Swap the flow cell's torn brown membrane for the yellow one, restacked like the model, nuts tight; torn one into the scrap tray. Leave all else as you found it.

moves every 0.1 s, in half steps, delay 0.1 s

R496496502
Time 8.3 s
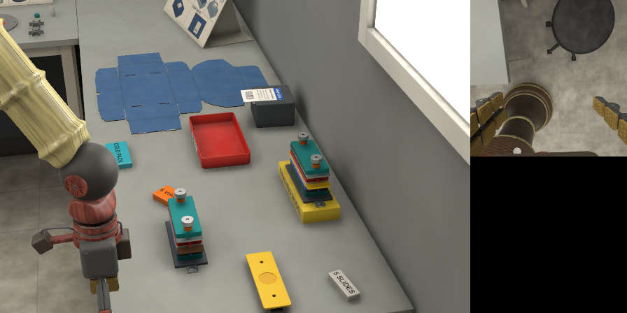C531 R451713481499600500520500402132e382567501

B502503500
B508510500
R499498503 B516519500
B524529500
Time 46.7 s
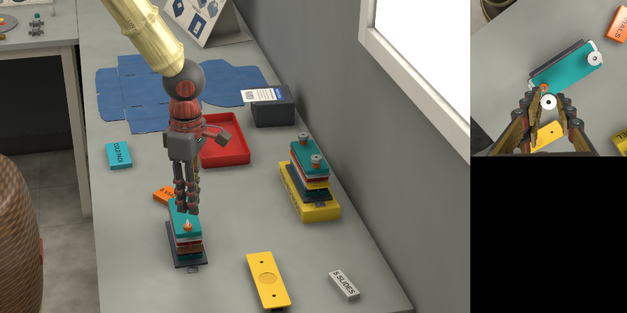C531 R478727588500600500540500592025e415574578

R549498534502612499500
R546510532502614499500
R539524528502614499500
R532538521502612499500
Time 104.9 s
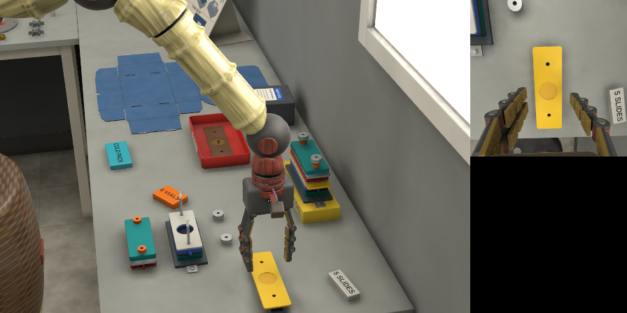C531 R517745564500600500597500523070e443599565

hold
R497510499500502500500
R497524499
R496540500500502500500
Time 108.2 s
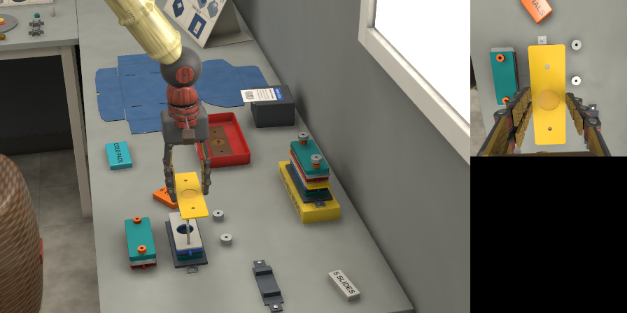C531 R474726598500600499598500521055e412573582

R488528508
R496518502
R499508498
hold
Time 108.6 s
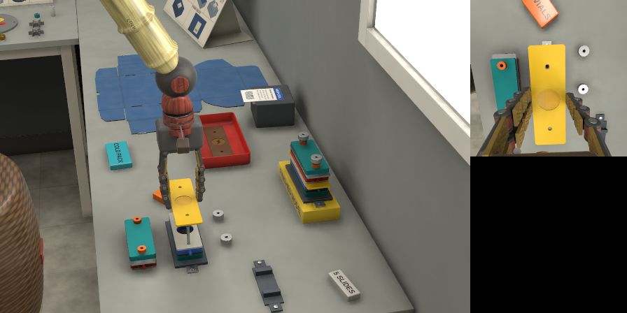C531 R472732600500600500598500521055e414576584

hold
hold
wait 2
R500498496
hold
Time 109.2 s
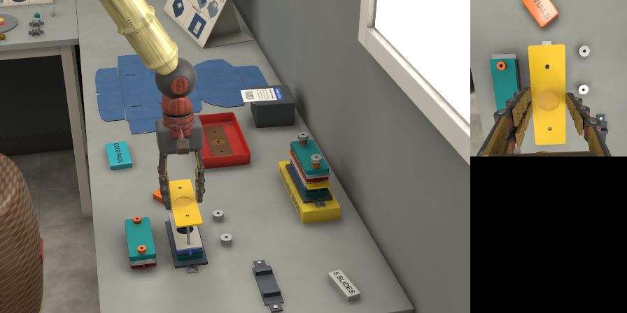C531 R472732600500600500598500521055e414576584

hold
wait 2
R496498497
R496500497
R498504496
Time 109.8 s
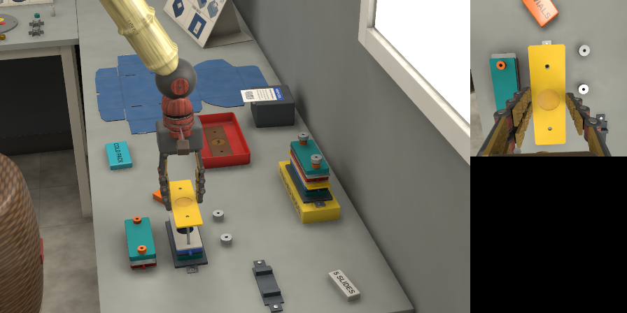C531 R471733600500600500598500521055e414576584

R499506498
R499506498
R499506498
hold
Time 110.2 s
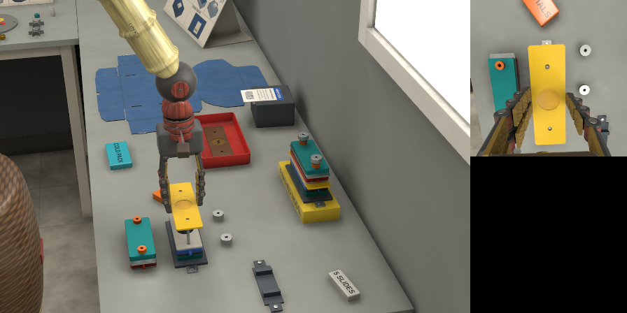C531 R472735600500600500598500521055e416577584

hold
hold
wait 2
R497510499
R497524499
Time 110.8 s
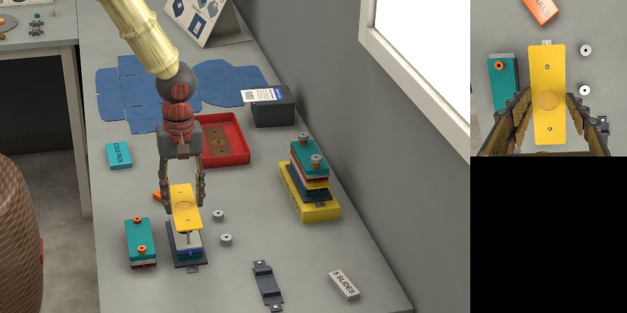C531 R472735599500600500598500521055e416578584

R496542497
R499552498
R501550497
R499538498
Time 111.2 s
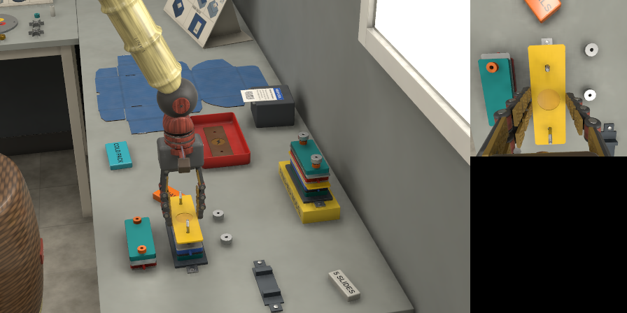C531 R472744600499600500598501521055e421583586

R498522496
R496512497502500499513
R499504498
hold
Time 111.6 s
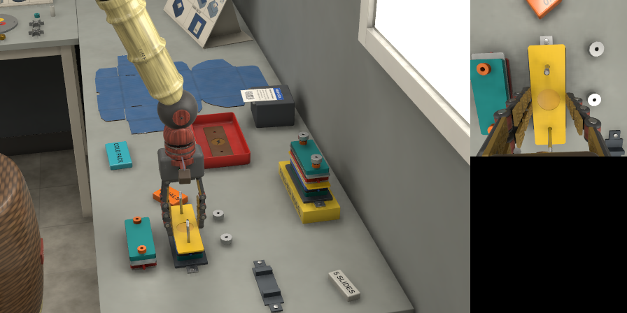C531 R472750599500600500598500521055e424587586

hold
hold
hold
hold
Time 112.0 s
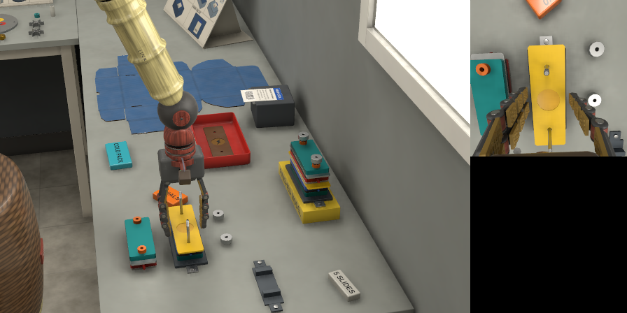C531 R472750600500600500598500521069e424587586

hold
R498484496
R496472497
R485458496
R467454491
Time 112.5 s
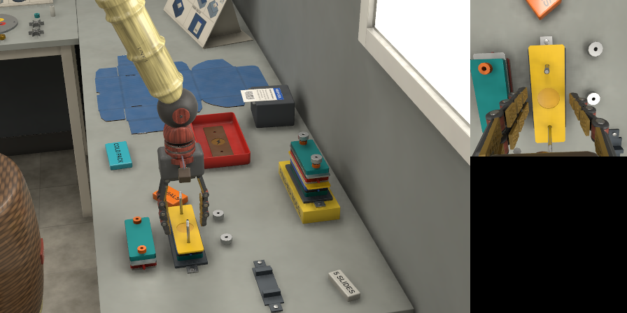C531 R471747599500600500598500521068e421584586

R437460483
R415476478
R408494477
R420504480
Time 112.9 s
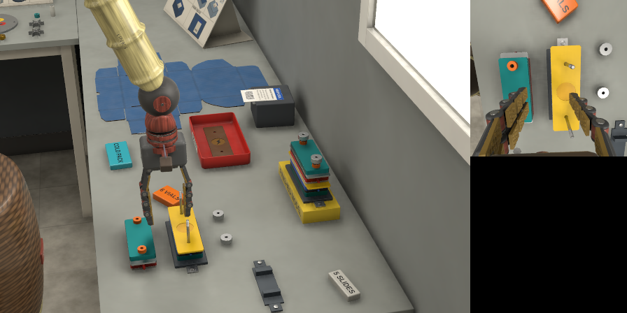C531 R461740597500600500598500521068e413578584

R440514484
R462518489
R479518492
R491512495500502500500
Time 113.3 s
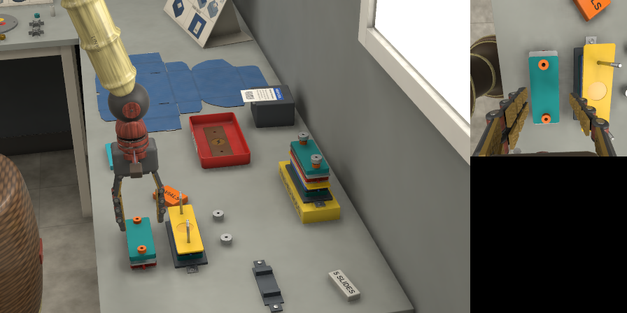C531 R448743594500600500598500521068e409577583

R496506497
hold
hold
hold
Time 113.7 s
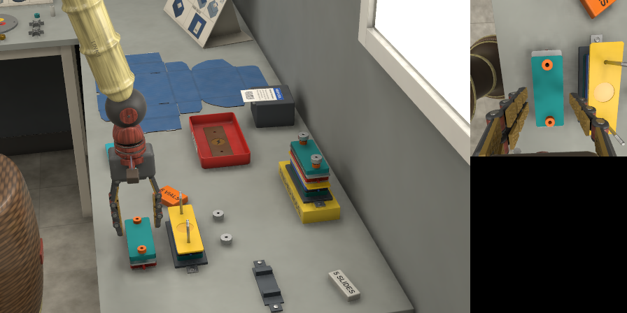C531 R447745594500600500598500521068e410578583

R499508498
R499522498
R499542498
R499552498
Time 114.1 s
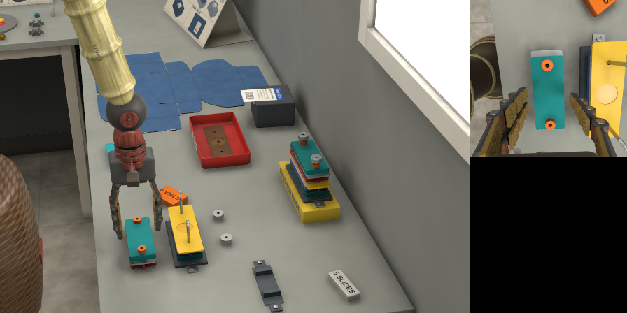C531 R447748594500600500598500521068e412579584

R499550498
R497538499
R496522497
R499512498500500500462
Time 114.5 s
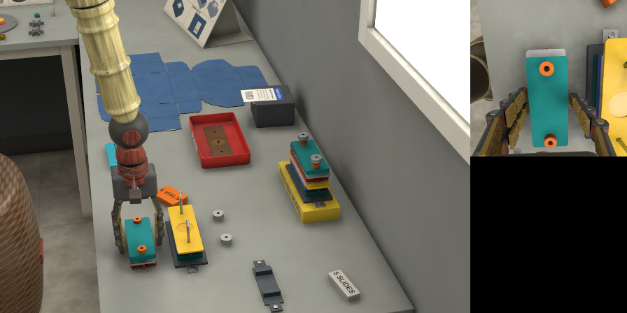C531 R447758594500600500598500521068e419587586

R499504498
hold
R499498498
hold
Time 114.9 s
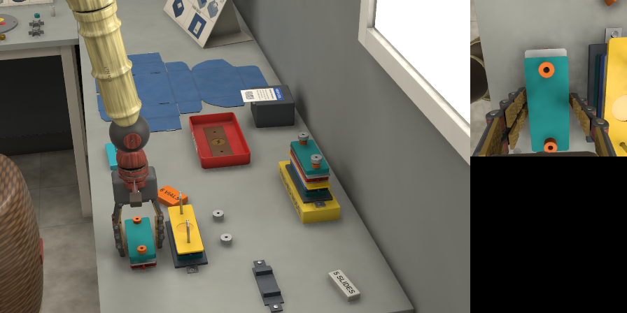C531 R447759594500600500598500521068e421589586

hold
hold
hold
hold
